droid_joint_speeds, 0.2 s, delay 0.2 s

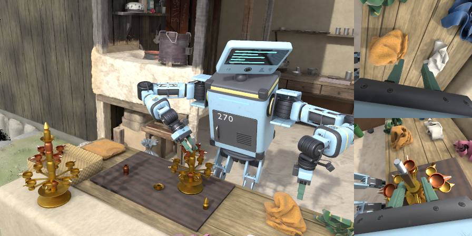R joints 107 59 -103 127 106 -37 145, 372 -102 242, 1 73 -68, 100 -1 0, 39. L joints 115 75 -100 105 91 -86 -52, 434 437 237, -1 0 -100, 99 14 -1, 43. Torso joints 469. Base. Camera 1558 531 900, -80 -50 -34, -54 84 5

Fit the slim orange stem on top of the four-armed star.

[0.14, 0.28, 0.19, 0.10, 0.32, -0.29, -0.16, 0.64, 0.00, 0.00, 0.00, 0.01, 0.00, 0.00, 0.00, 0.61, 0.000, 0.000, 0.000, 0.00]
